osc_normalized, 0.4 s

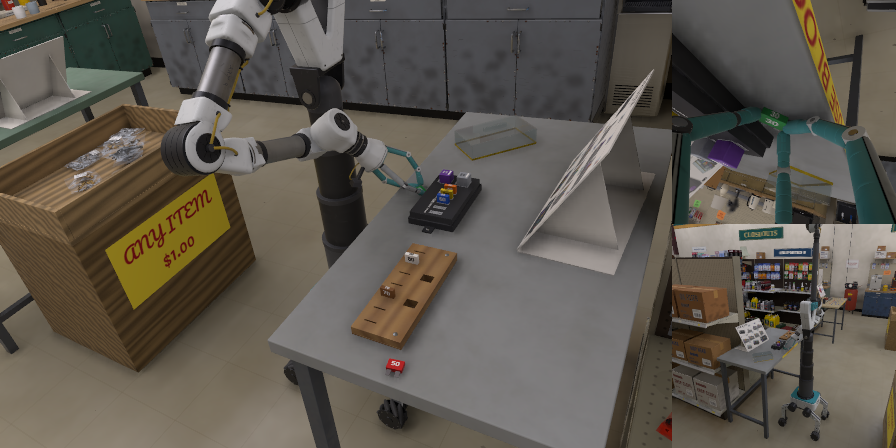R 291 -45 893, 47 50 -73, -69 72 6, 19, tips 0 -35 200, 4 3 198, -8 4 200. Base. Camera 884 -1143 1636, -52 65 -55, 83 54 -15

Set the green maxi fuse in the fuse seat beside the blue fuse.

[0.000, 0.000, 0.000, 0.000, 0.000, 0.000, 0.95, 0.000, 0.071, -0.012, -0.018, -0.032, -0.015, 0.000, 0.000, 0.000, 0.000, 0.000, 0.000]
